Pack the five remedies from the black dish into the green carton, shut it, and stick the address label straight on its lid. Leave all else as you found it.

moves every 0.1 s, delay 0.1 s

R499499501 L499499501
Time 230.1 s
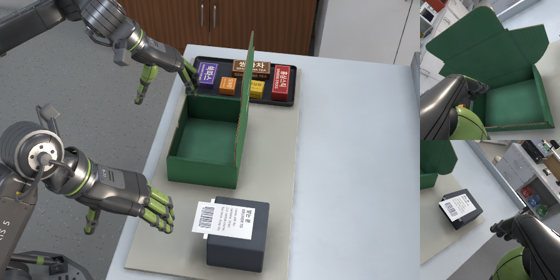C543 R469665382501600500597499523096t515488623i521606624m504606625r487607622l472604602e411664326 L479677471500600500403500477096t515512623i521394624m504394625r487393622l472396602e425654533

R499497501 L499497501
R499491501e500493500 L499491501e500492499
R498483501e499485499 L498484501e500484499
R498477501e500480500 L498477501e500479499
R498474501e501479501 L498474501e500478498
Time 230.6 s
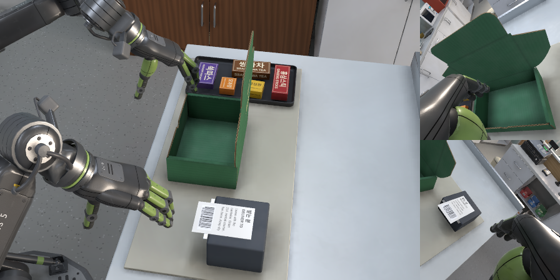C543 R469661382501600501597499523096t515488623i521606624m504606625r487607622l472604602e411660326 L479672471500600500403500478096t515512623i521394624m504394625r487393622l472396602e425650533

R499477501e501480500 L499476500e500479498
R499478501e500480500 L499478500e500479499
R499479500e499480499 L499480501e500480499
R499479500e499481500 L499480501e500481500
R498480501e500482500 L498480501e500481500
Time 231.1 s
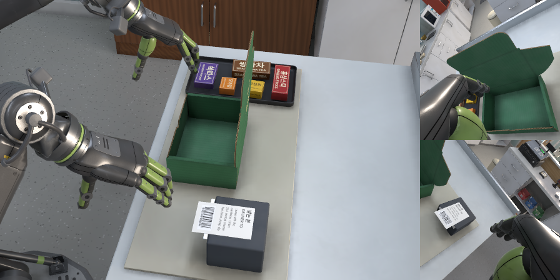C543 R469649382501600500597499523096t515488623i521606624m504606625r487607622l472604602e411649327 L479660471500600500403500477096t515512623i521394624m504394625r487393622l472396602e425639533

R498481501e500482499 L498481501e501481500
R499478501e499480499 L499479501e501480499
R499478501e499479500 L499478501e500479499
R498482501e499483499 L498482501e500482500
R498489501e498489498 L498490501e501488501
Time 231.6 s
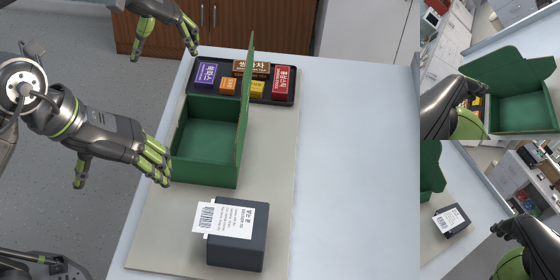C543 R469638382501600500597499523096t515488623i521606624m504606625r487607622l472604602e411638327 L479649471500600500403500477096t515512623i521394624m504394625r487393622l472396602e425628533

hold
hold
hold
R498498501
hold
B501503497
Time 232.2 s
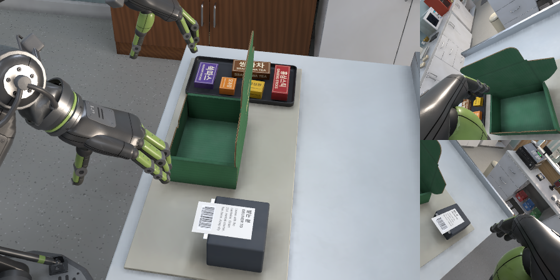C543 R469637382501600501597499523096t515488623i521606624m504606625r487607622l472604602e411635326 L479648471500600500403500477096t515512623i521394624m504394625r487393622l472396602e425625533

B503512488
B507525474
B511538461
B514548451
B516554445
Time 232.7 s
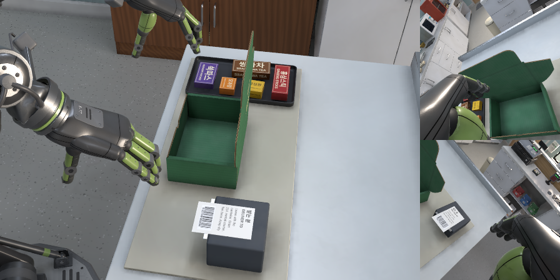C543 R464637383501600501599499516096t515488623i521606624m504606625r487607622l472604602e403634333 L480647472500600500401500484096t515512623i521394624m504394625r487393622l472396602e431625539

B518557441
B518558440
B517556442
B516550447
B513542456
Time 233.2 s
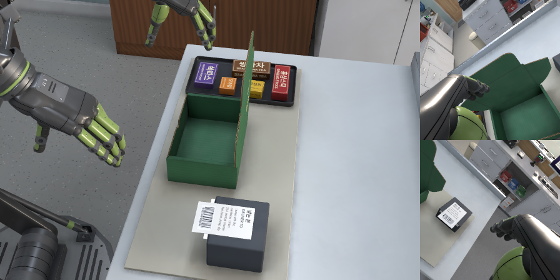C543 R452636395501600500600499494096t515488623i521606624m504606625r487607622l472604602e380635358 L487648478499600500400499506096t515512623i521394624m504394625r487393622l472396602e453625552

B509531467
B505519481
hold
hold
hold
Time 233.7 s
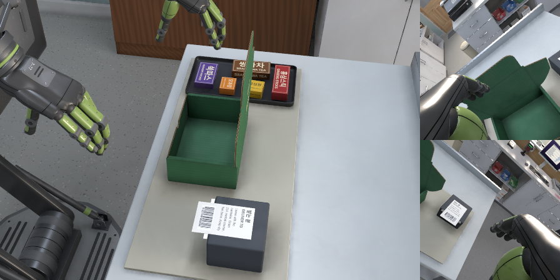C543 R447636401501600500599499483096t515488623i521606624m504606625r487607622l472604602e371635371 L490648480499600500401499517096t515512623i521394624m504394625r487393622l472396602e465624556

hold
hold
hold
hold
hold
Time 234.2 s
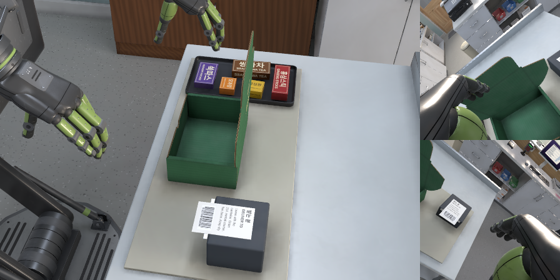C543 R447636400501600500599499484096t515488623i521606624m504606625r487607622l472604602e371635371 L490648479500600500401500517096t515512623i521394624m504394625r487393622l472396602e464625556

hold
hold
L499500501499500501500
L498501500497501502500
L496503498494501504500e501504504
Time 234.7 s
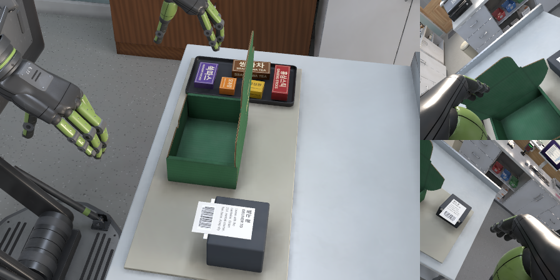C543 R447637400501600500599499484096t515488623i521606624m504606625r487607622l472604602e371635371 L490648479499600500401499517096t515512623i521394624m504394625r487393622l472396602e464625556

L493505495491501507500e502506505
L491506492489502509500e502507508
L489506490486502511500e502508511
R499499502 L487505489483502514500e503513512
L484502488480501517500e503515514
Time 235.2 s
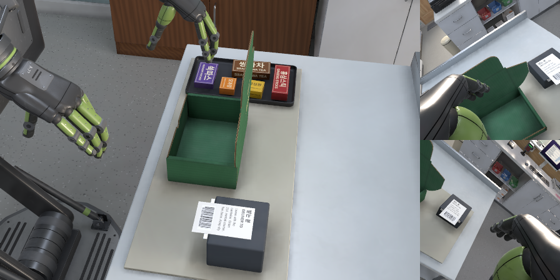C543 R447636400501600500599499484096t515488623i521606624m504606625r487607622l472604602e371635371 L486651474485597482403489521096t515512623i521394624m504394625r487393622l472396602e465628561

L482498487477500520500e502515516
L480494488475499523500e501516519
L480488489474498525500e501519518
L481480492472496528500e500521520
L484473496471495531500e498520523
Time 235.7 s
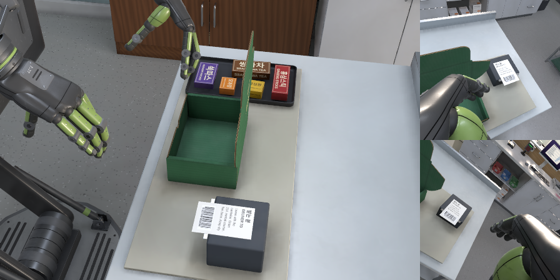C543 R447636400501600500599499484096t515488623i521606624m504606625r487607622l472604602e371635371 L475648465452568445412463531096t515512623i521394624m504394625r487393622l472396602e466637570

L489465501469493535500e496520525
L497459507469491538500e495522524
L505455514469490542500e494523525
L513452521468490545500e491523526
L523454528469489550500e490523524
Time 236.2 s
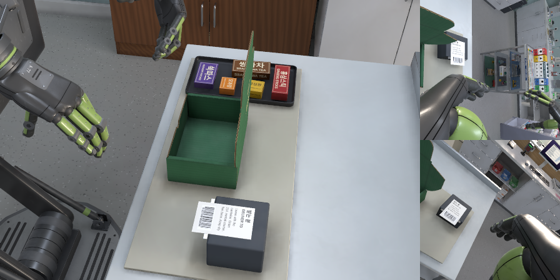C543 R447636400501600500599499484096t515488623i521606624m504606625r487607622l472604602e371635371 L471626465443489419443435550096t515512623i521394624m504394625r487393622l472396602e464648583

L532457534470490554500e489521523
L539465539470492559500e489518520
L543475541470495562500e489514519
L544488539471499563500
L543502534472502564500
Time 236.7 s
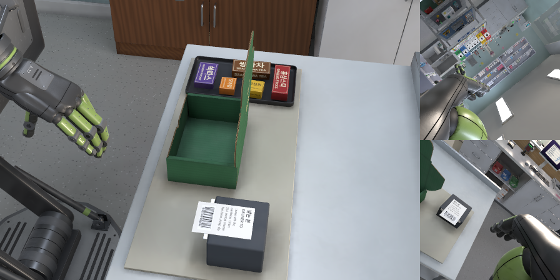C543 R447636400501600500599499484096t515488623i521606624m504606625r487607622l472604602e371635371 L492602484513418444502443582096t515512623i521394624m504394625r487393622l472396602e458658595

L539513530472504564500
L533523527473505563500
R499499501 L528531525473505562500
L522538525473503560500
L517544527473499557500
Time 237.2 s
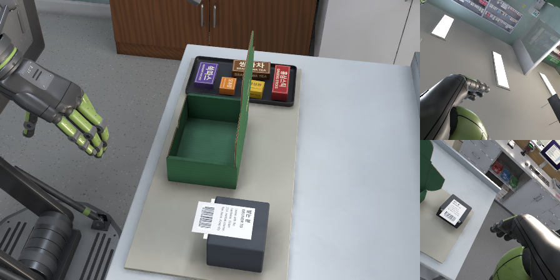C543 R447636400501600500599499484096t515488623i521606624m504606625r487607622l472604602e371635371 L516613501590467473534521592096t515512623i521394624m504394625r487393622l472396602e454663601

L511548532475496554500
L505550537478492551500
L499550542482490547500
L492547544486488542500e480507520
L487542544490487536500e480510517
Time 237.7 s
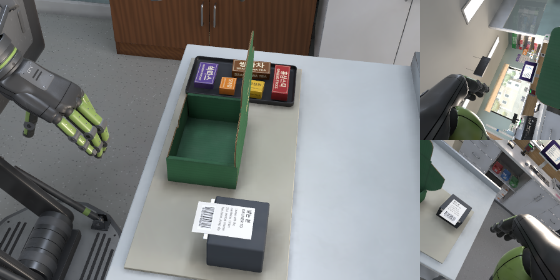C543 R447636400501600500599499484096t515488623i521606624m504606625r487607622l472604602e371635371 L521643519584550479477568569096t515512623i521394624m504394625r487393622l472396602e446669608

L483538541493488531500e480508516
L480533539496488527500e481504515
L478528535498489524500e483503513
L478523530499491521500e485500512
L480518525500493517500e487499510
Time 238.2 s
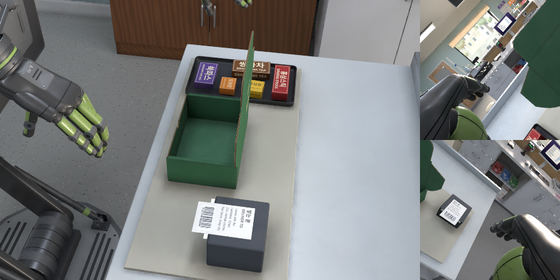C543 R447636400501600500599499484096t515488623i521606624m504606625r487607622l472604602e371635371 L510665541547587485428548550096t515512623i521394624m504394625r487393622l472396602e435673617

L481514521500494514500e489498508
L483510517500495511500e490498507
L487507513501496509500e494497505
L492504508501497506500e497498503
L496502504e499501500
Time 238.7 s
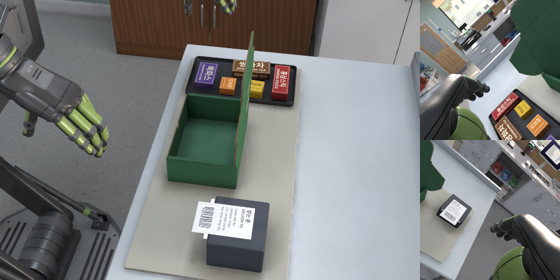C543 R447636400501600500599499484096t515488623i521606624m504606625r487607622l472604602e371635371 L500673552526596488413528541096t515512623i521394624m504394625r487393622l472396602e429672622

L498500501
hold
hold
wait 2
L499498501
hold
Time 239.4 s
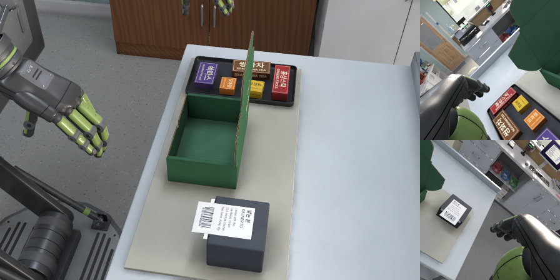C543 R447636400501600500599499484096t515488623i521606624m504606625r487607622l472604602e371635371 L499674553524597489412526540096t515512623i521394624m504394625r487393622l472396602e429672622

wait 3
Li501500500r500505501
Lm501500500r500528499l501515506
Li502500500m502500500r501560477l505546502
Lr502557452l507562477
Lr505530449l506545454
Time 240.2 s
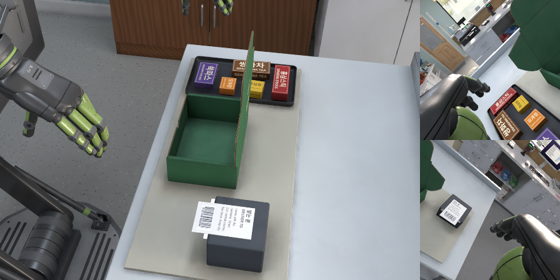C543 R447636400501600500599499484096t515488623i521606624m504606625r487607622l472604602e371635371 L499674553524597489412526540096t515512623i522395624m505394625r485430618l473417609e429672622

Ll504516459
Lr500500490l501500482
Ll500498495
L502501500500500501500t500491501i500512501m500509500r500500499l501499497
L509506498500499502500t500488501i500515501m500512500
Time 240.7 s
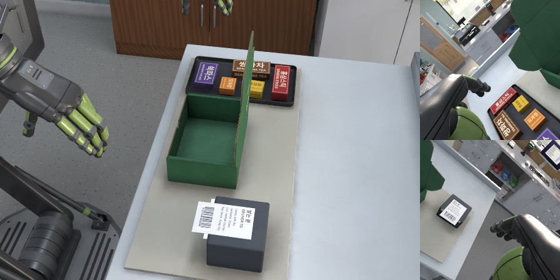C543 R447636400501600500599499484096t515488623i521606624m504606625r487607622l472604602e371635371 L499674553524597489412526540096t515512623i523394624m506394625r490460567l478461562e429672622

L519512497501497503500t500486501i501513500m500512500
L530518495502496504500t500488500i501511500m500512500
L538523493502495504500t500488500i500505500m500512500
L541526493502494505500t500495500i500505500m500510500
L541526493502494505500t500496500i500504500m500505500
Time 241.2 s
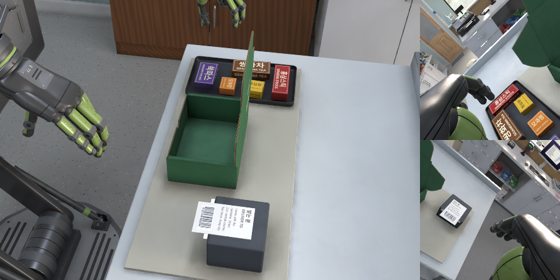C543 R447636400501600500599499484096t515488623i521606624m504606625r487607622l472604602e371635371 L512682551518598492409519536064t515493624i524415625m506413625r490460566l479461560e437677614

L541525493502494505500t500497500i500502500m500501500
L541525493502494505500t501486499i499506500m500505499r500500498l500500498
L542525494502494505500t500498500i500502500m500502500r500500499l500501500
L542525494502494505500m501500500r500500501
L540524494502494504500r500500501l500500501
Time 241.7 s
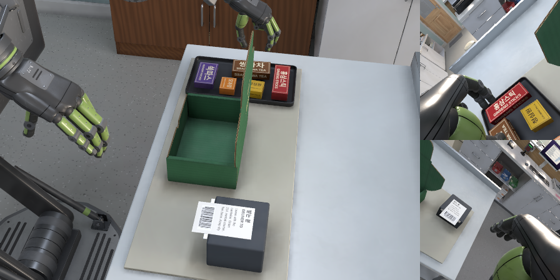C543 R447636400501600500599499484096t515488623i521606624m504606625r487607622l472604602e371635371 L534696547507600497404507526046t516482624i523421625m506421625r490460565l479461559e451679596

L535522495501494504500i500499500m500499500
L526516496501496503500
L516510498501497501500
L507504500
hold
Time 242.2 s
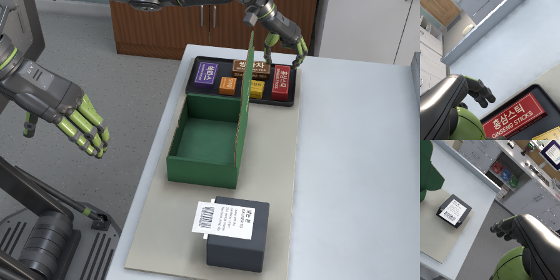C543 R447637400501600500599499484096t515488623i521606624m504606625r487607622l472604602e371635371 L551707544499600500402499518053t515487624i524420625m506419625r490460566l479461560e460676580

hold
hold
hold
L499509501
L498519501
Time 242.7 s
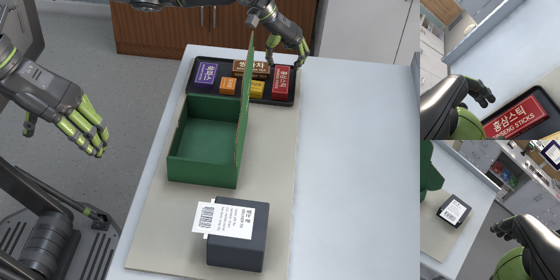C543 R447636400501600500599499484096t515488623i521606624m504606625r487607622l472604602e371635371 L551707544500600500401500517053t515487624i524419625m506419625r490460566l479461560e460676580

L498524501500499500500
L498522501
L495516501
L493510501
L495504502
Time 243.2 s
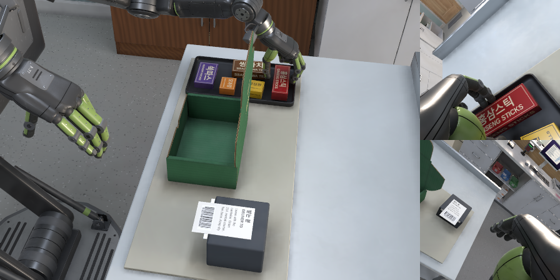C543 R447636400501600500599499484096t515488623i521606624m504606625r487607622l472604602e371635371 L550719544500600500401500516053t515487624i524419625m506419625r490460566l479461560e458681580

hold
hold
hold
Lt500495500i500505500m500505500
hold
Lt500495500i500505500m500505500
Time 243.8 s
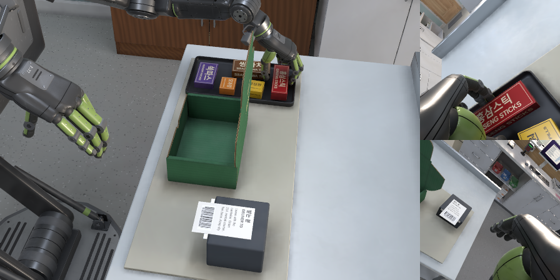C543 R447636400501600500599499484096t515488623i521606624m504606625r487607622l472604602e371635371 L549720544500600500401500516048t515485624i524422625m506422625r490460566l479461560e457682581

Lt500496500i500505500m500505500
Lt500496500i500505500m500505500
Lt500496500i500505500m500505500
Lt500497500i500501500m500501500
Lt500492499i500503499m500502499r500500498l500500498
Lt501489498i499504499m500503499r500500497l501500497
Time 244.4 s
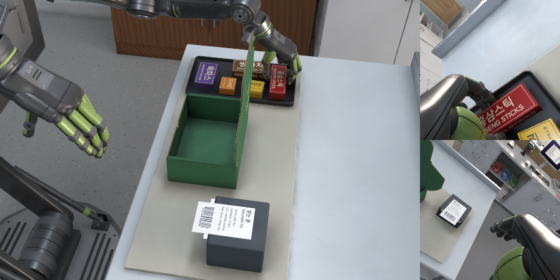C543 R447636400501600500599499484096t515488623i521606624m504606625r487607622l472604602e371635371 L549719544500600500401500516039t515482625i524427626m506427626r490460566l479461560e457682581

Lr500500497
L499493500t501489498i499507499m500506498r500500497l501499497
L499482500r500500497
L492473498r500500497l500500498
L478469492m500505499r500500497l500500498e497495514
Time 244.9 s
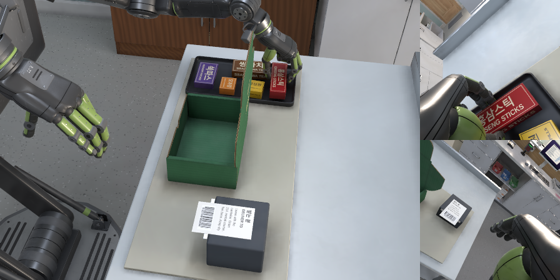C543 R447636400501600500599499484096t515488623i521606624m504606625r487607622l472604602e371635371 L549716544500600500401500516037t515480624i524427626m506428625r490460561l479460555e457681581

L465471487
L456477483i500506499r500499497l500499498
L452483481
L451484481
L452485479r500499499l500499499
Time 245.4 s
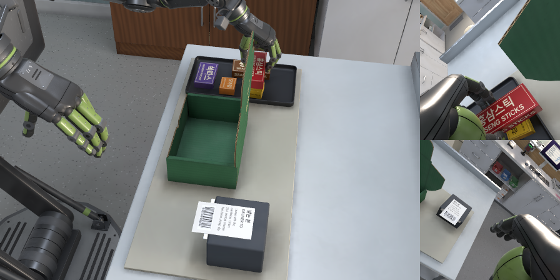C543 R447636400501600500599499484096t515488623i521606624m504606625r487607622l472604602e371635371 L531703537501600500401501516037t515480624i524427626m506427625r490459557l478459552e454682589

L453485476
L456487470
L462489463r499499499
L471493456
L480497451e514499463
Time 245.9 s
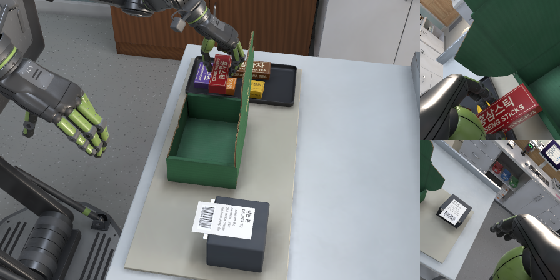C543 R447636400501600500599499484096t515488623i521606624m504606625r487607622l472604602e371635371 L507697522500600500401500516037t515480624i524427626m506427625r490458556l478458551e453685586

L489500449
L496502450499501500500
L499503458
L500502469
L500501481500500500500
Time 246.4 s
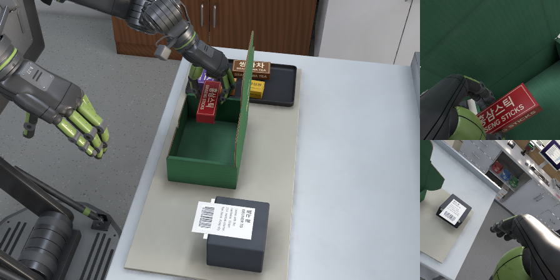C543 R447637400501600500599499484096t515488623i521606624m504606625r487607622l472604602e371635371 L502697495500600500401500517037t515480624i524427626m506427625r490458556l478458551e459685565

hold
hold
hold
hold
hold
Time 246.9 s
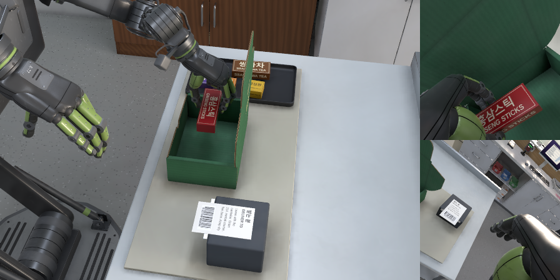C543 R447636400501600500599499484096t515488623i521606624m504606625r487607622l472604602e371635371 L502698490500600500401500517037t515480624i524427626m506427625r490458556l478458551e460684560

L499507501
L499516501
L499524502500501500500
L499528502
L499530502
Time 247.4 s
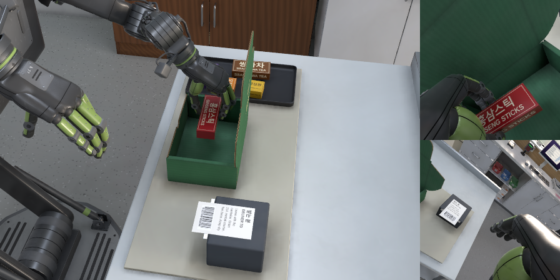C543 R447636400501600500599499484096t515488623i521606624m504606625r487607622l472604602e371635371 L502704490499600500402499517037t515480624i524427626m506427625r490458556l478458551e458688562

L499530501
L499525501e494509505
L499518501
L500508501
L499502501
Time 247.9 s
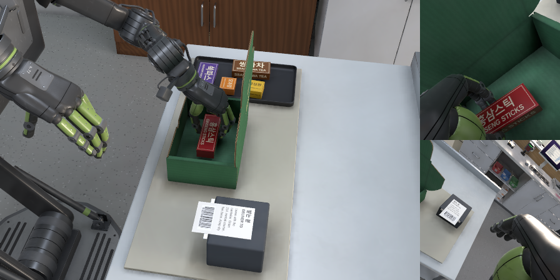C543 R447637400501600500599499484096t515488623i521606624m504606625r487607622l472604602e371635371 L502719490500600500402499518037t515480624i524427626m506427625r490458556l478458551e454694564

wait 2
Lt501492499i499505499m500504499r500499500
Lt500497500i500502500m500501500r500499500
Lt500501500i500499500m500499500r500501500
Lt500503500i500497500m500497500r500501500
Lt500505500i500495500m500495500
Lt500509500i500490500m500491500r500500503l500501501
Lt500506500i500493500r500501504l501503503
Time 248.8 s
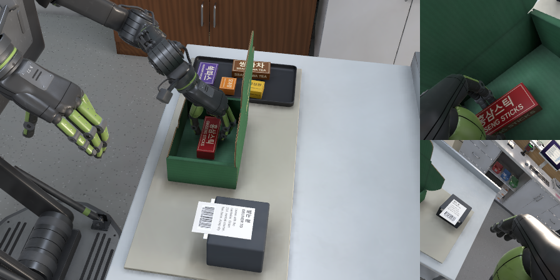C543 R447636400501600500599499484096t515488623i521606624m504606625r487607622l472604602e371635371 L502720490500600500402499518047t515484625i524423626m506423625r490458556l478458551e454694565

Lr500501507l501502505
Lm500499500l500501503
Lr500500504l500500502
Ll500500502
Lr500500502
L500497501l501500502
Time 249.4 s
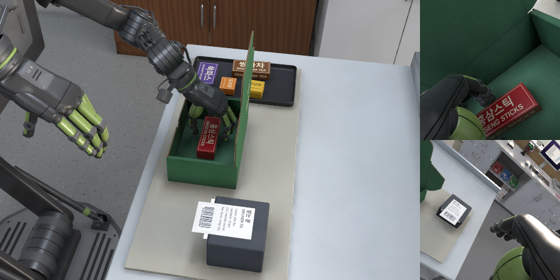C543 R447636400501600500599499484096t515488623i521606624m504606625r487607622l472604602e371635371 L502720490500600500402499518057t515489625i524417626m507417625r490459564l478461557e454694565

L500489501l501500502
L499479501
L499467501
L500458504
L499456514500501500500
